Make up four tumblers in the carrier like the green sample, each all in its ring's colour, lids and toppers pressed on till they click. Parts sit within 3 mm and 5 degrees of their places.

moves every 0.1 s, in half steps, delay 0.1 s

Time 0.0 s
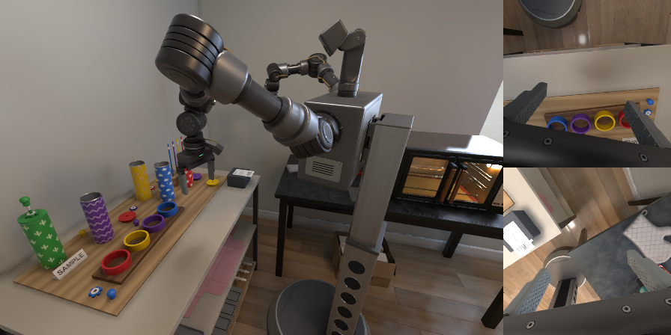C525 R531589612500600500556500583110e590508597 L457596422500600500444500417110e473497369

hold
B501500497
B505500488
B510500475
R500502504 L499500506 B515499462
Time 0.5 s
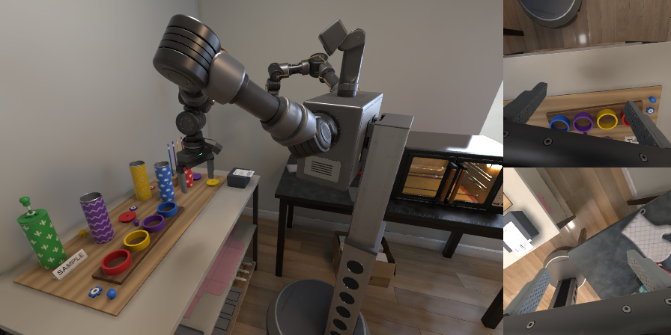C525 R534588613500600500558500581110e592508598 L455596425500600500442500419110e471497372

L498500508 B520499451
R503504508 L498500508 B524499443
B526499437
L501500502 B528498431
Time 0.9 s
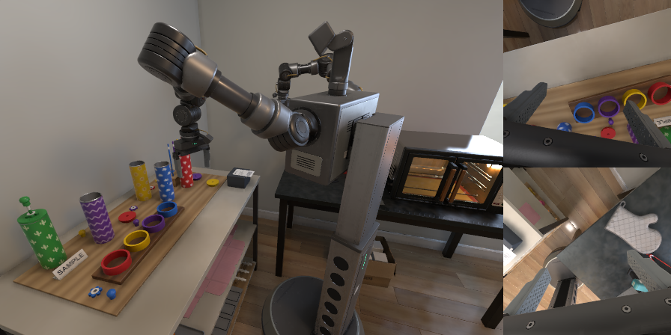C525 R553589627500600500570500571110e606507602 L445596454500600500430500429110e454497395

B531498425
R503500501 B532498424
B531498425
L500500504 B530498427
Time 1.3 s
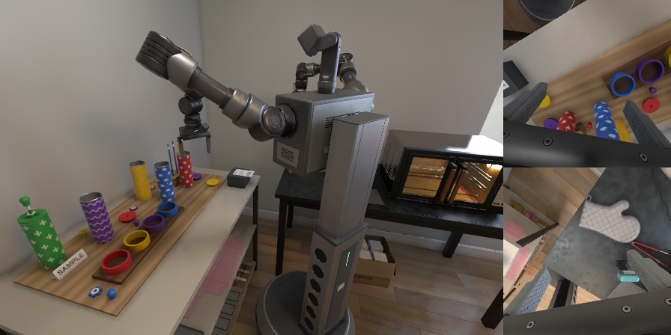C525 R584588640500600500585500553110e629508604 L439596497500600500415500447110e435497436

B528498432
L502498496 B525498439
B522499447
B518499457
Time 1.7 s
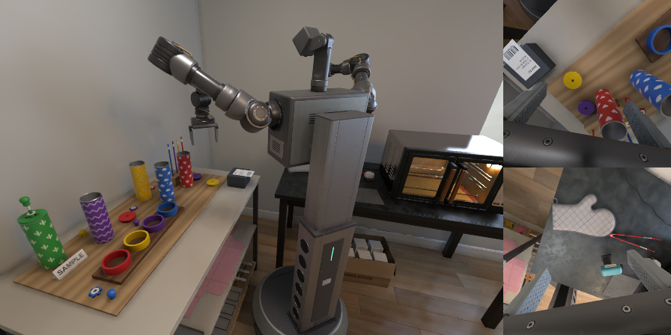C525 R613589647500600500594500535110e651508601 L442596535500600500406500465110e426497479

R498498497 B514499467
R496498498 L498500497 B509499479
L498498494 B504499490
R495496496 L497498492 B500500489
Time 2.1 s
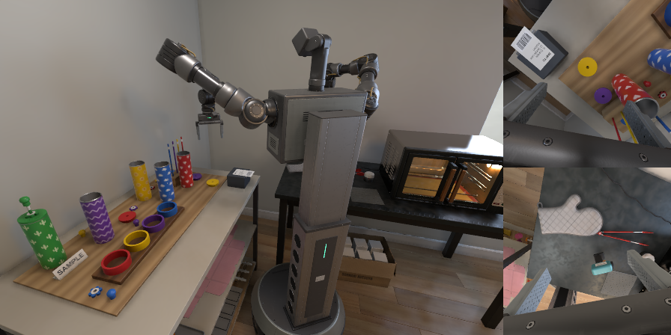C525 R625589648500600500596500527110e661508598 L446596551500600500404500473110e425497500

R497496495 B499500476
R502498496 L502500499 B500500457
B500500444
R510506505 B500500439
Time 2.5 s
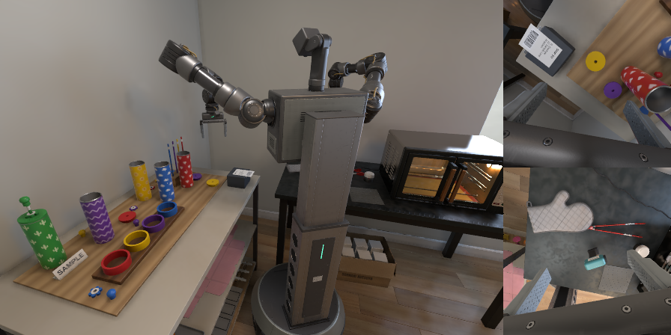C525 R639588640500600500598499518110e668507591 L452597561500600500402500482110e426497510

L505498504 B500500440
R501498497 B500500446
B500500459
R493496497 B500500477
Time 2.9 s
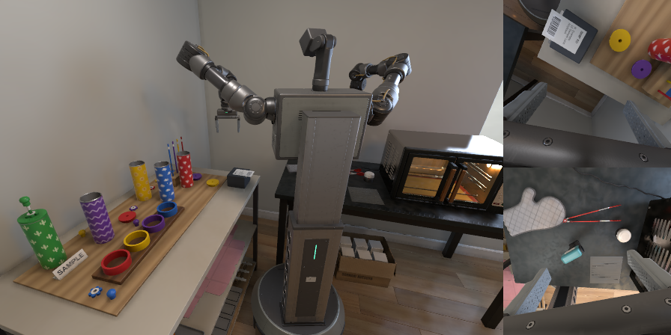C525 R667589627500600500600500500110e686508571 L468596581500600500400500500110e433497536

hold
R493500504 L494502499
hold
hold
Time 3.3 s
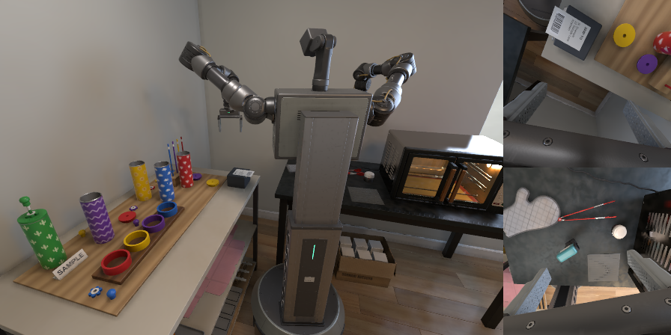C525 R669589624500600500600500498110e690508567 L470597583500600500400500502110e435497541

L502498499
R503500498
hold
hold
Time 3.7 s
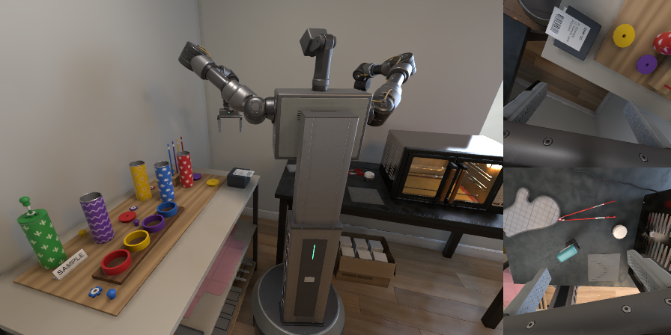C525 R669589624500600500600500498110e689508567 L470596583500600500400500502110e435497541

hold
hold
hold
L483502485498498501500
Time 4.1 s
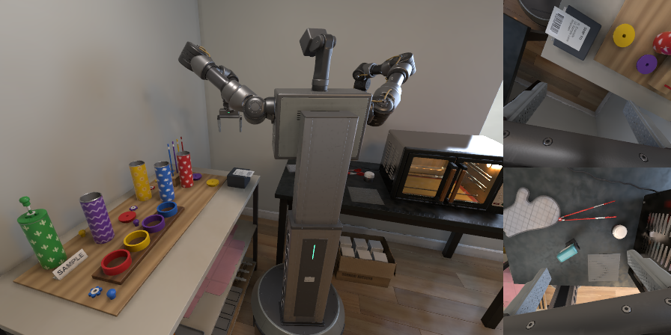C525 R669589624500600500600500498110e689508567 L470596583500600500400500502110e435497541

L462506467497496499500
L435512447494492499500
L418516431494490499500
L411518424493490500500e448544412
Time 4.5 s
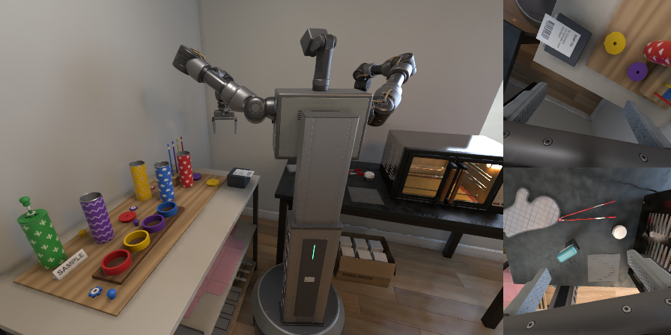C525 R669589624500600500600500498110e689508567 L461598576500600497400500498110e429501534

L410518422493492500500e463530409
L414516425491492501500e479510416
L413514423491490501500e488504418
L411514424491490501500e494502423
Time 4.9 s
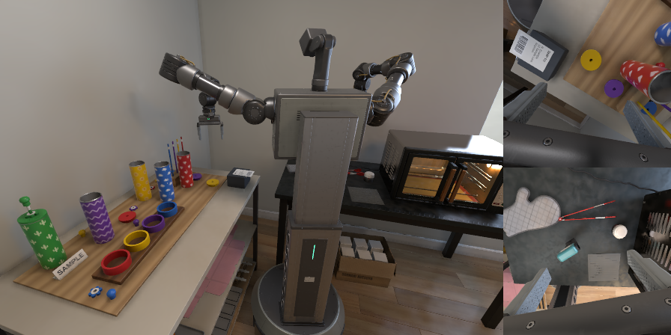C525 R669588624500600500600500498110e689508567 L443602560502600493400501492110e420508515

L408516424491490501500e498498430
L407516422491490501500
L407516422491488501500
L407514422491488501500
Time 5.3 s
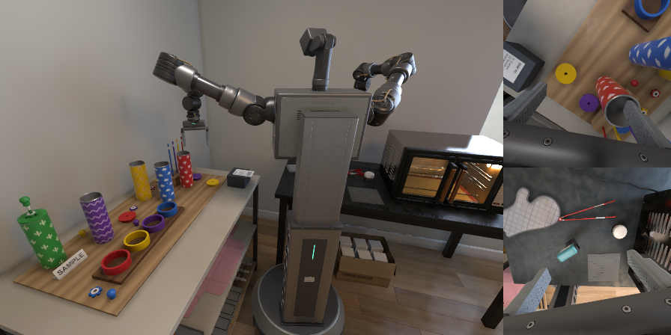C525 R669589624500600500600500498110e689507567 L424605545503599487401502485110e419508500

L410514422491490501500
L411514424491490501500
L409514425493490500500
L409514425493490500500
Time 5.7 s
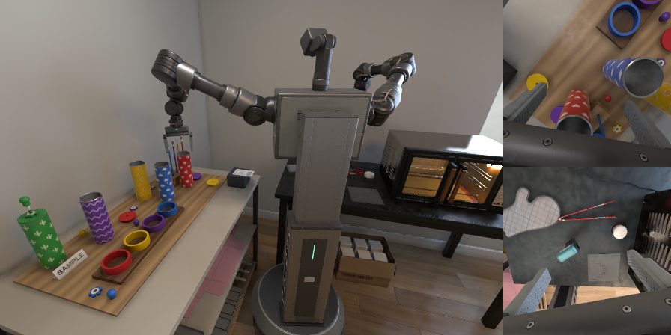C525 R669589624500600500600500498110e689508567 L406609529505598482403501478110e421507493

L414514429491492501500
L432512442494492502500
L452506459497494502500
L477502479497498502500
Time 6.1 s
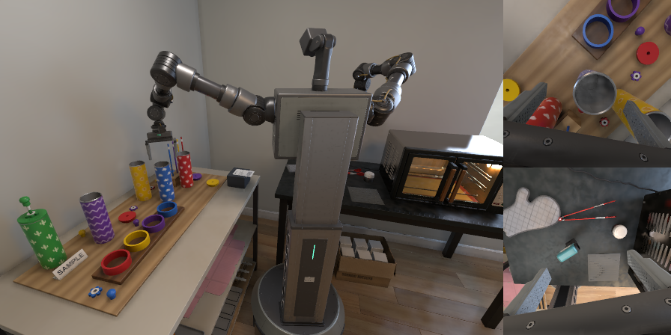C525 R669589624500600500600500498110e689508567 L391611516507597478404501472110e420508493

L492500491
hold
hold
hold
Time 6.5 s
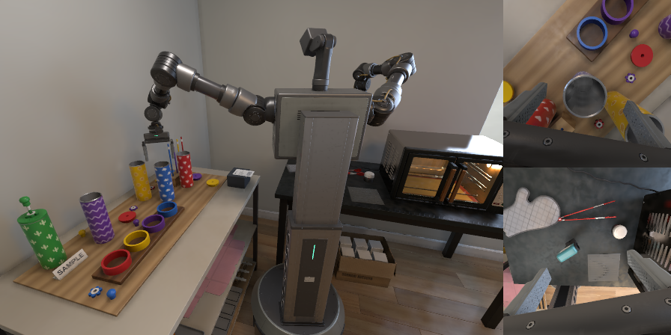C525 R669589624500600500600500498110e689507567 L389612514507597477404500471110e420509493

L498518501
L499538503
L501556502
L500562500
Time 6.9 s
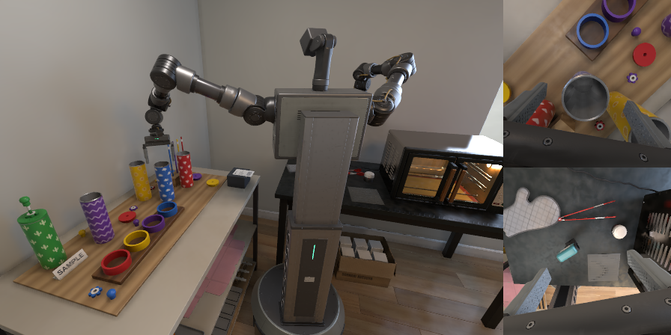C525 R669589624500600500600500498110e689508567 L389616515507597477404500471110e419511494

L500560500
L500548500
L501530502
L500516500
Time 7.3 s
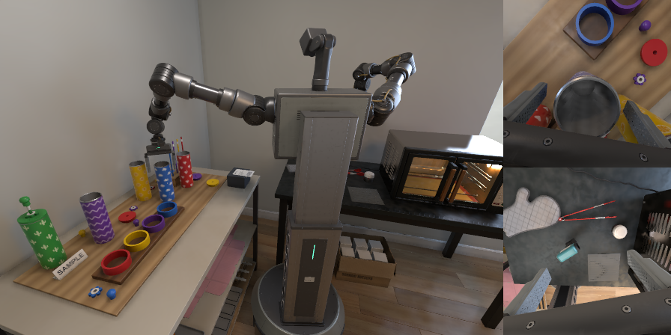C525 R669589624500600500600500498110e689507567 L389628515507597476404500471110e416518496

L500506500
hold
hold
L500500500500500500460
L500500500500500500460
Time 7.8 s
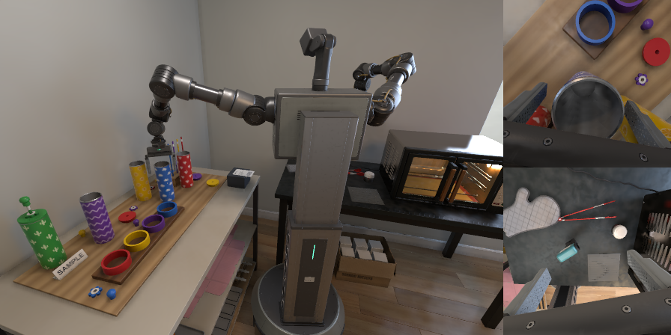C525 R669589624500600500600500498110e689508567 L389629515507597477404500471110e415520496

L500500500500500500460
L502500499500500500468
hold
hold
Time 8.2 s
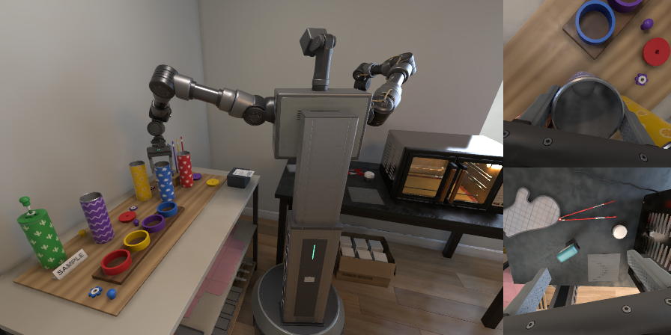C525 R669589624500600500600500498110e689507567 L389629515507597477404500471073e415520496

L500500500
hold
L500500500500500500490
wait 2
L500480500
L501460497
L505448485
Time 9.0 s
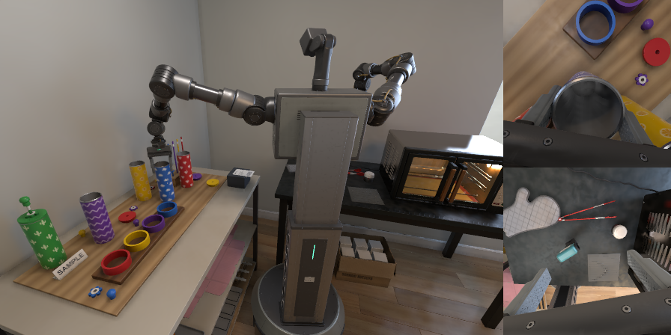C525 R669589624500600500600500498110e689508567 L389628515507597477404500471073e415519496

L513446468
L521448444
L527452423
L531460411
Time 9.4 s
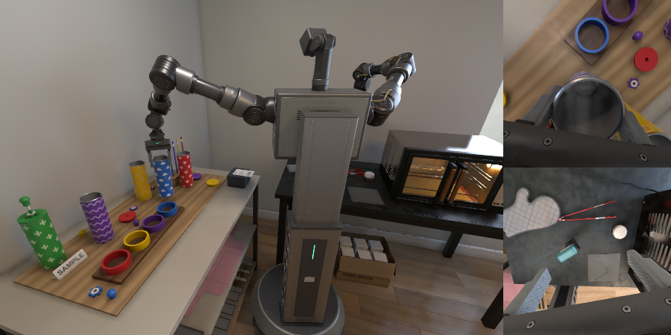C525 R669589624500600500600500498110e689507567 L391618509506597477404500472073e420510490

L532470408
L532484408
L531492411
L524496430
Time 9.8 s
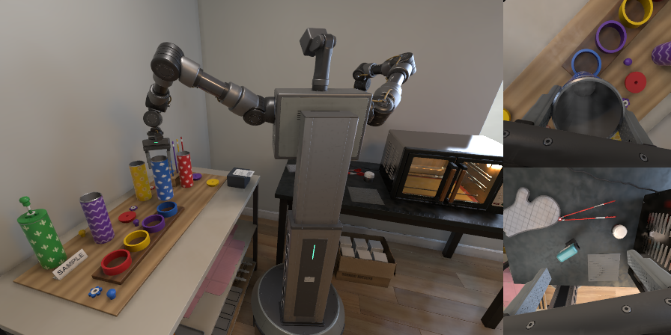C525 R669589624500600500600500498110e689507567 L397612490506597477404500471073e428501477

L516498454
L509498477
hold
L500498500
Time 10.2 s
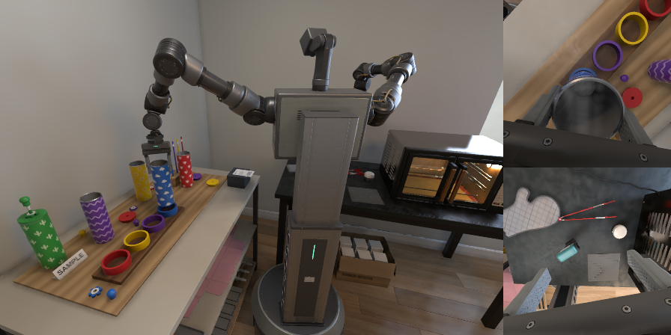C525 R669589624500600500600500498110e689508567 L401612479507597477404500471073e432499470

hold
hold
hold
L500502500
L500508500
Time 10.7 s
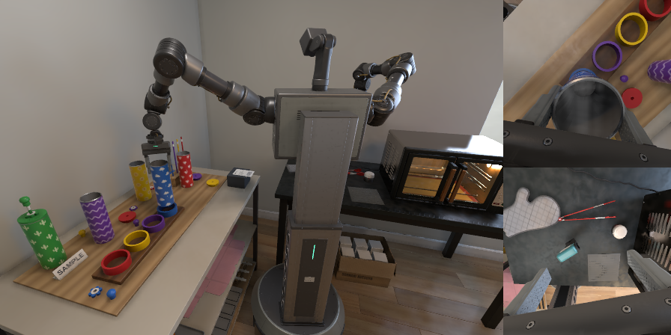C525 R669589624500600500600500498110e689507567 L401612479507597477404500471073e432499470

L500510500
L502510499
L502510499
L502510499
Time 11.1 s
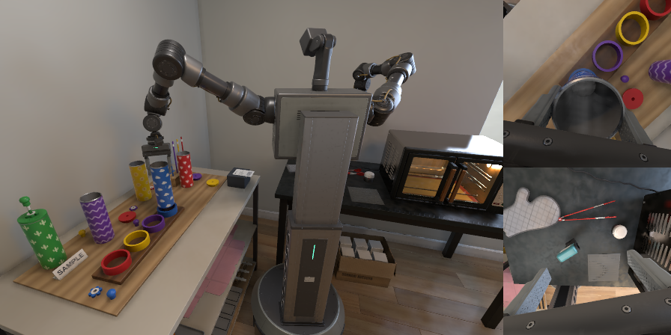C525 R669589624500600500600500498110e689507567 L401614479507597477404500471073e431500471

L500510500
L500510500
L500510500
L502510499
